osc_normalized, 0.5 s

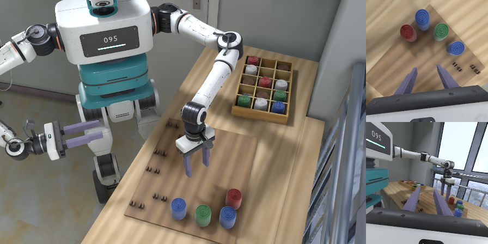R 398 -114 1040, -3 100 0, 100 3 0, 44. L 559 191 902, 9 4 -100, 32 -95 -1, 67. Base. Camera 1249 -84 1935, -65 21 -73, 31 95 0

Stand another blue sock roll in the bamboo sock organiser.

[0.000, 0.000, 0.000, 0.000, 0.000, 0.000, 0.31, 0.484, -0.500, -0.035, 0.003, -0.046, -0.061, -0.05, 0.000, 0.000, 0.000]
